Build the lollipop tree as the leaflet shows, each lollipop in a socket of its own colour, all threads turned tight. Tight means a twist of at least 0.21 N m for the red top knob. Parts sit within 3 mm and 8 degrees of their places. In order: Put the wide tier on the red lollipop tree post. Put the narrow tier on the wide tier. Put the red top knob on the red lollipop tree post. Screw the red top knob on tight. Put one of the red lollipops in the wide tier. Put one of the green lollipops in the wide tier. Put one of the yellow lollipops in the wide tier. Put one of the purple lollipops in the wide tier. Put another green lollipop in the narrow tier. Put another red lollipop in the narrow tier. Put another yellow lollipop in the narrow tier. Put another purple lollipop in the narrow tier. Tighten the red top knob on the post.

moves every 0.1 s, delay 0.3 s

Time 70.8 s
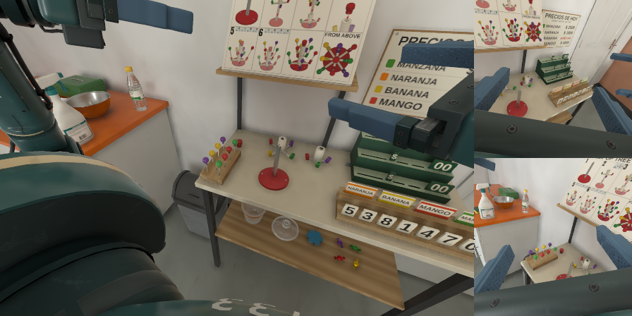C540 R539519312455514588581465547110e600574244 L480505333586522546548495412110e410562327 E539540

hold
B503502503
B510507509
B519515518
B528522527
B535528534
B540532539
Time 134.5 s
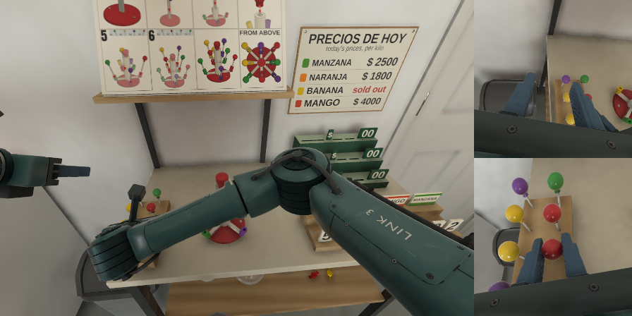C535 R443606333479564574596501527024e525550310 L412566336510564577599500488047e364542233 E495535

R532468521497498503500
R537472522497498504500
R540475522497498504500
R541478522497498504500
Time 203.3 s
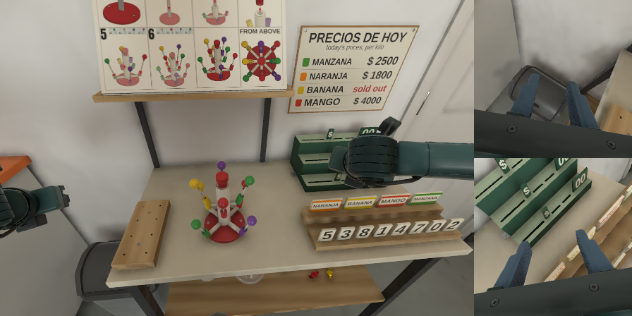C535 R575579349542564564584500446060e619530283 L389589335465564568589500546037e365540238 E495535

done
